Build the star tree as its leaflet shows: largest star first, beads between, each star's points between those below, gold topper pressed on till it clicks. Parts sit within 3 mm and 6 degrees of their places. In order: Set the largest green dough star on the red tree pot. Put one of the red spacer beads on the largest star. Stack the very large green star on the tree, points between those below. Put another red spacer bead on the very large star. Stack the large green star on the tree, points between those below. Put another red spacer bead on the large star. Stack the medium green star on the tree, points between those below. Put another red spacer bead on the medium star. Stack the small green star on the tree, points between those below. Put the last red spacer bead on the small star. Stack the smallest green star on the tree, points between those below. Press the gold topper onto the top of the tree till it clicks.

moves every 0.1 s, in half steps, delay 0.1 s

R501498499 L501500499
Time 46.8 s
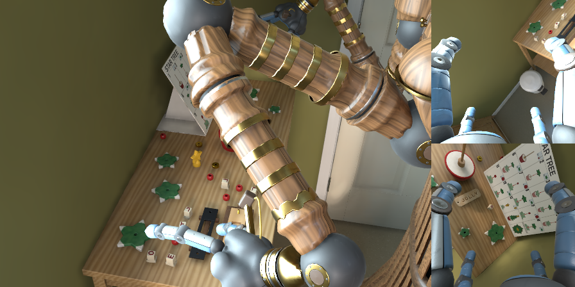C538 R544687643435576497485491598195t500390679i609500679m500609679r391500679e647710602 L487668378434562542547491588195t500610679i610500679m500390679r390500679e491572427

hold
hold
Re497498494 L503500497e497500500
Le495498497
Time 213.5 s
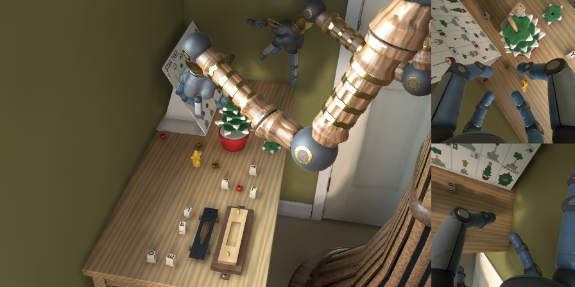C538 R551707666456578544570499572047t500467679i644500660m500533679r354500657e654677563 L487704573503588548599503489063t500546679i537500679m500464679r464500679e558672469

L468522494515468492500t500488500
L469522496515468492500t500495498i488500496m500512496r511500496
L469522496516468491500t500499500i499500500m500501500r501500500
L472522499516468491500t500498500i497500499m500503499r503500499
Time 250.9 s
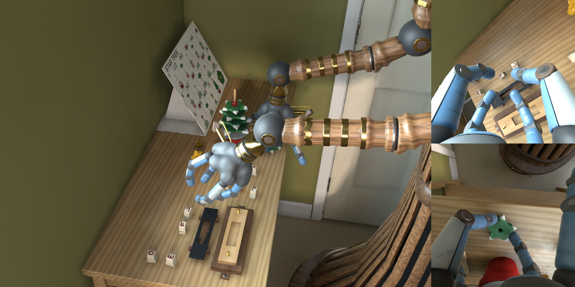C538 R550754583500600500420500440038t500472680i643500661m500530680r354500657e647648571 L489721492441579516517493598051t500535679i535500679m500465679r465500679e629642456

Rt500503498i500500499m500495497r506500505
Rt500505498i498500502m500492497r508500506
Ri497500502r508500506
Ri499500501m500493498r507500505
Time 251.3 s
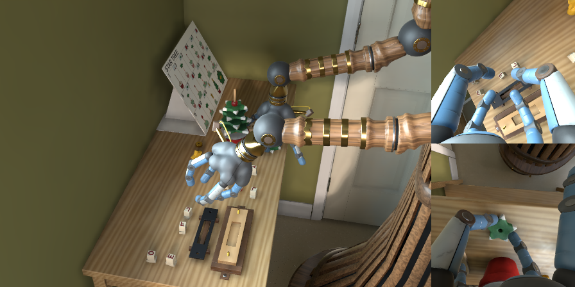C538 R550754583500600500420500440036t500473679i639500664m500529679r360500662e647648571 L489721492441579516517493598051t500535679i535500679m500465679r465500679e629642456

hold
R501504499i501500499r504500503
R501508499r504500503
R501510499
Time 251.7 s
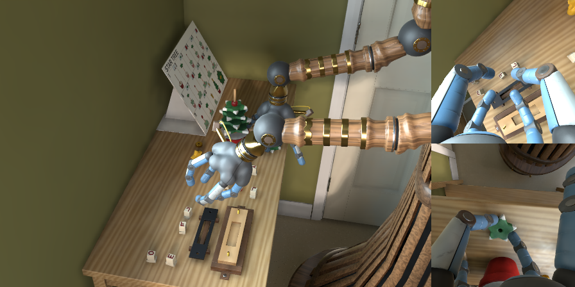C538 R550754583500600500420500440035t500473679i637500665m500528679r367500667e646648571 L489721492441579516517493598051t500535679i535500679m500465679r465500679e629642456

Ri498500501r503500502
R503506500i497500502
R503498500i496500503
R503490500i496500503
R501480499
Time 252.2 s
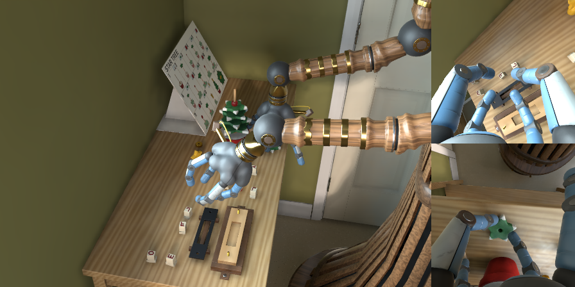C538 R550754583501600500420500440035t500473679i634500667m500528679r369500669e647648571 L489721492441579516517493598051t500535679i535500679m500465679r465500679e629642456

R501474499i499500500m500495498
R504474499
R503480500
R500490500
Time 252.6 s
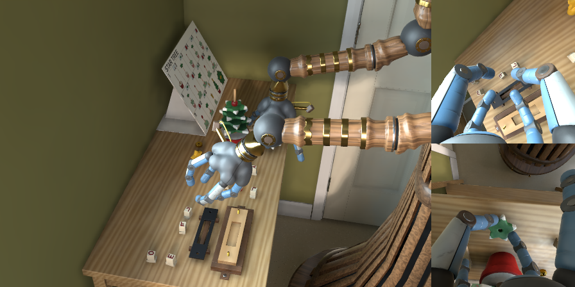C538 R550749583500600500420500440034t500474679i631500668m500527679r369500669e649648571 L489721492441579516517493598051t500535679i535500679m500465679r465500679e629642456

hold
hold
hold
R503484500
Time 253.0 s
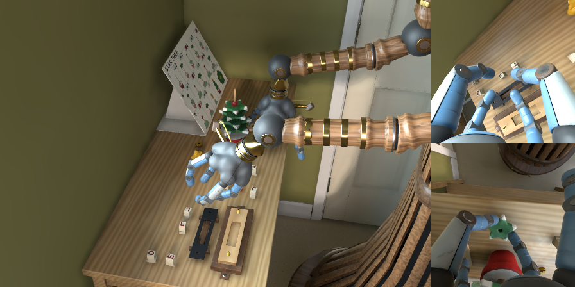C538 R550749583500600500420500440034t500474679i632500668m500527679r369500669e649648571 L489721492441579516517493598051t500535679i535500679m500465679r465500679e629642456

R504466502
R505440503
R507418505
R507402505
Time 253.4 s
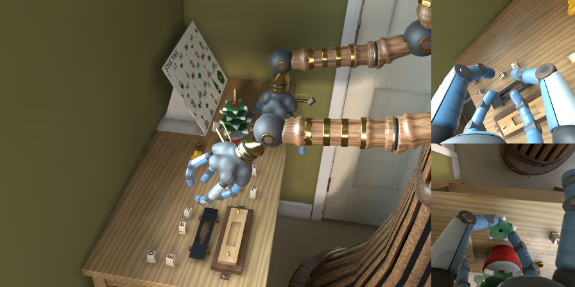C538 R551739584500600500420500440034t500474679i632500668m500527679r369500669e653648570 L489721492441579516517493598051t500535679i535500679m500465679r465500679e629642456

R504396504
R505394506
R505394506
R504394504500498500500
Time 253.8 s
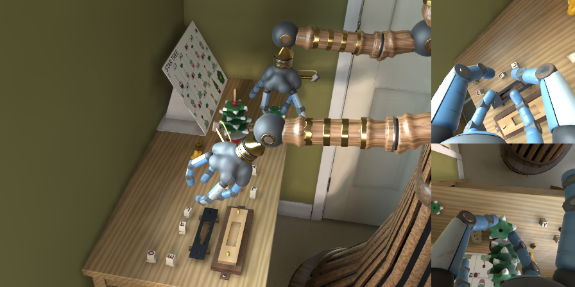C538 R552716585499600500420499441034t500474679i632500668m500527679r369500669e655648570 L489721492441579516517493598051t500535679i535500679m500465679r465500679e629642456

R500396506500496500500
R484406506500486497500i499500501
R463422507500476497500
R446452506501468499500
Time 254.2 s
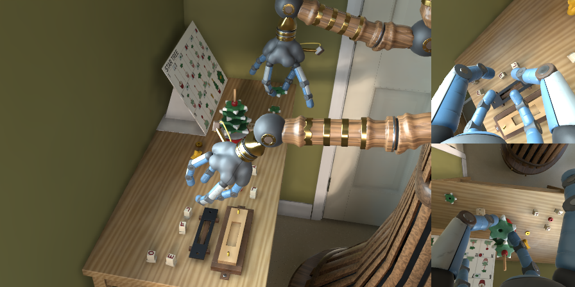C538 R550697586499600500423499437034t500474679i632500668m500527679r369500669e652648571 L489721492441579516517493598051t500535679i535500679m500465679r465500679e629642456

R439482504501464499500
R438496502500464500500
R439498504500464500500
R439500504501464501500
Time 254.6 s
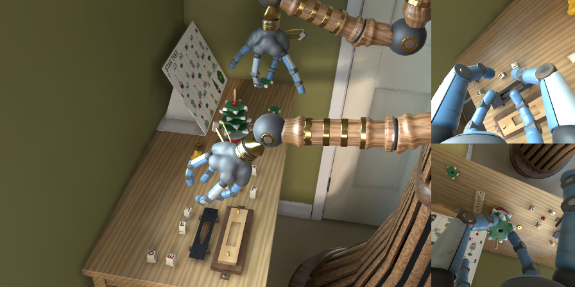C538 R536691588500600500444500417033t500474679i631500669m500527679r369500669e634647573 L489721492442579516517493598051t500535679i535500679m500465679r465500679e629642456

R440500503501464501500 L503498500
R443498503500466503500
R447498504500468503500
R462500502501476501500
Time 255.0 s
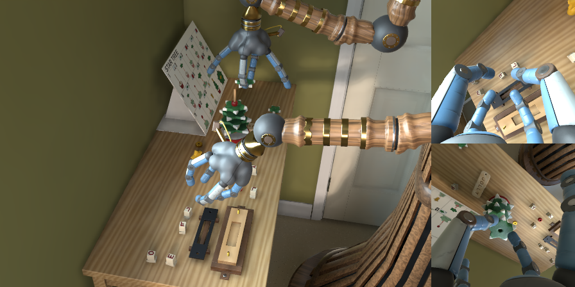C538 R522691588499600500469500405033t500474679i631500669m500527679r369500669e621645575 L489721492441579516517493598051t500535679i535500679m500465679r465500679e629642456

R477498502501486501500
hold
R500498500
hold
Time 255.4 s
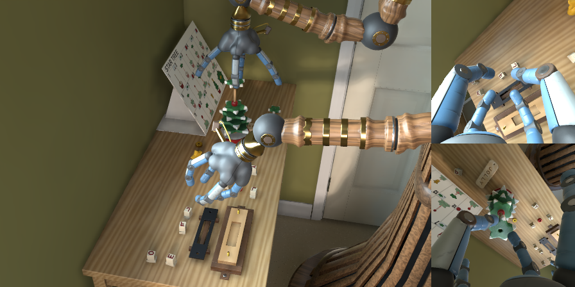C538 R517691589499600500478500402033t500474679i631500669m500527679r369500669e619644575 L489721492442579516517493598051t500535679i535500679m500465679r465500679e629642456

hold
R503512500
R501524501
R501524501
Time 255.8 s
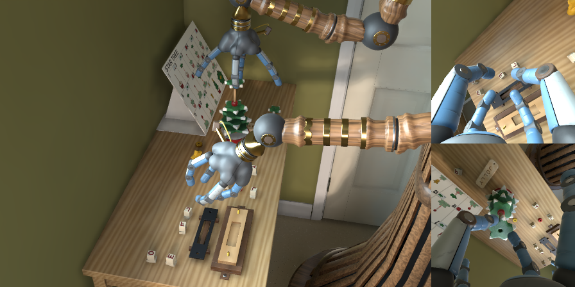C538 R517693589499600501478500402033t500474679i631500669m500527679r369500669e619645575 L489721492441579516517493598051t500535679i535500679m500465679r465500679e629642456

R501518501
R503514500500500503500
R503510497
R501506499r499500500
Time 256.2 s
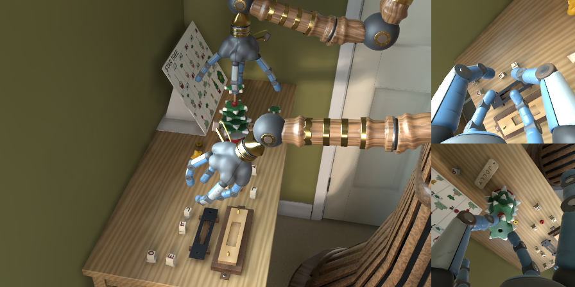C538 R517697589498600500478500402033t500474679i631500669m500527679r369500669e620645575 L489721492441579516517493598051t500535679i535500679m500465679r465500679e629642456

hold
hold
R501498499m499497499
R501500499
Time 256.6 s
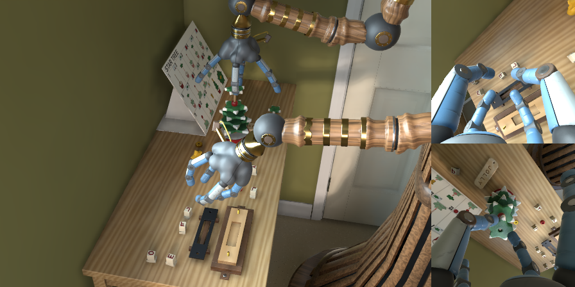C538 R517698589498600500478500402033t500474679i631500669m500527679r368500669e620645575 L489721492441579516517493598051t500535679i535500679m500465679r465500679e629642456

R501508499
R501520499
R501532499
R501540499
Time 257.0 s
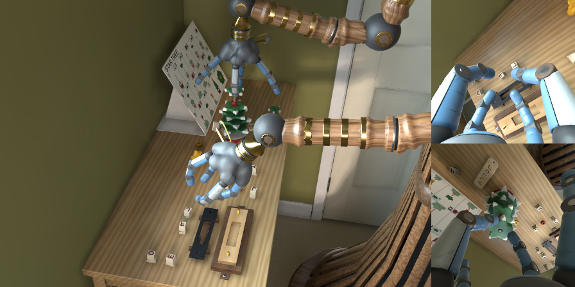C538 R517701589498600500478500402033t500474679i631500669m500527679r368500669e621645575 L489721492441579516517493598051t500535679i535500679m500465679r465500679e629642456

R501534499
R503522500
R503510500
hold
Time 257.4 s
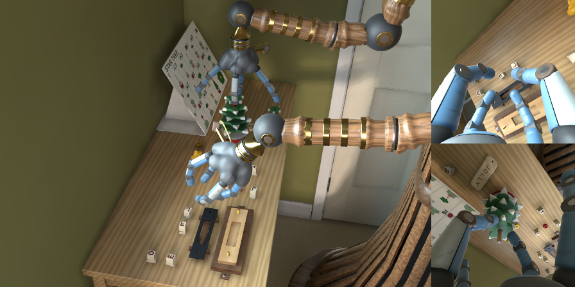C538 R517707589498600500478500402033t500474679i631500669m500526679r368500669e621645575 L489721492441579516517493598051t500535679i535500679m500465679r465500679e629642456

hold
hold
Rt500502499m500499499
Rt500499500m500501500
hold
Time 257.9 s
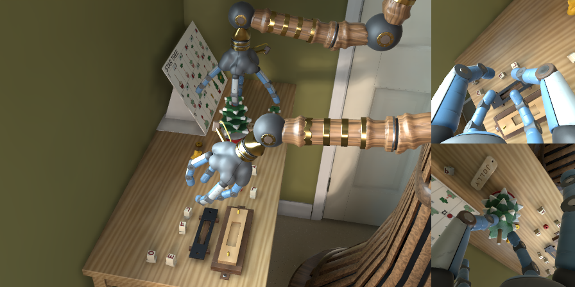C538 R517708589498600500478500402033t500474679i631500669m500526679r368500669e621645575 L489721492441579516517493598051t500535679i535500679m500465679r465500679e629642456

Rt500498500m499502500
Rt500498500m499503500
Rt500497500m500503500
Rt500494499i506500496m500505500r494500496
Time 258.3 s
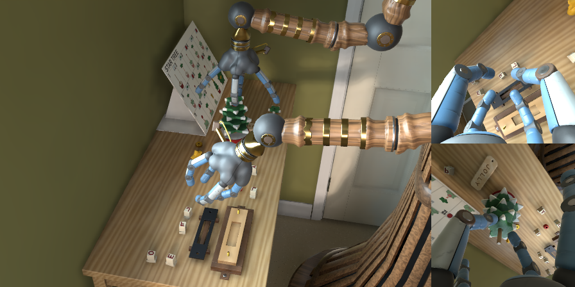C538 R517708589498600500478500402037t500471679i631500669m500528679r368500669e621645575 L489721492441579516517493598051t500535679i535500679m500465679r465500679e629642456

Rt500496499i510500493r490500493
Ri511500491r490500492
Ri509500493r493500494
Ri506500495r495500496
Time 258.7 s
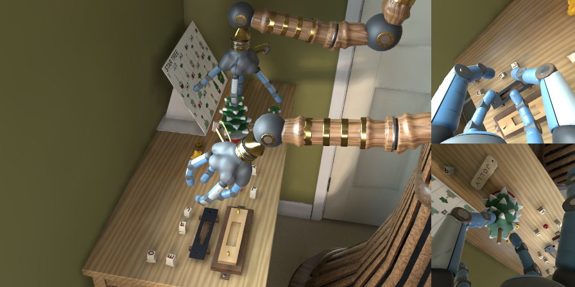C538 R517708589498600500478500402047t500467678i641500662m500533679r360500662e621645575 L489721492441579516517493598051t500535679i535500679m500465679r465500679e629642456

hold
Rr496500496
Ri501500499
Ri502500498
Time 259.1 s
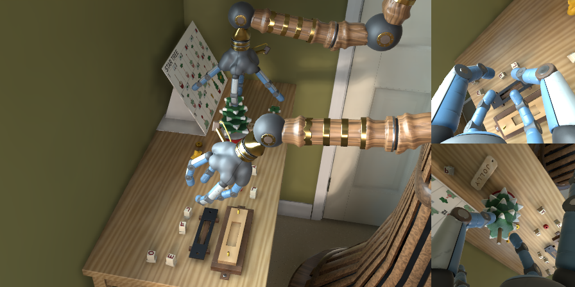C538 R517708589498600500478500402047t500467678i644500659m500533679r355500659e621645575 L489721492441579516517493598051t500535679i535500679m500465679r465500679e629642456

R501490499t500504500m500496500 L504492502
R501476499 L505480506
R504452502t500504500m500496500 L519474524506496500500e511496488
R505426506t500505498i501500499m500491496r502500502 L536474549516492499500e521490484
